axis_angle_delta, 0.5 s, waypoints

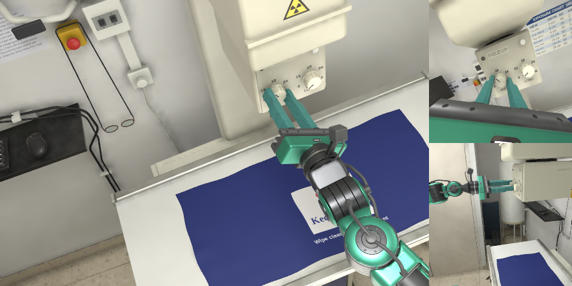R 742 102 1482, 100 4 -1, 3 -86 -50, 36. Camera 77 297 2234, 63 -4 -78, -29 -94 -18

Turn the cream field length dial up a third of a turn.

position: 0.0 -0.1 0.1; rotation: -0.27 -0.55 -0.79 0.6; gripper: 6.0
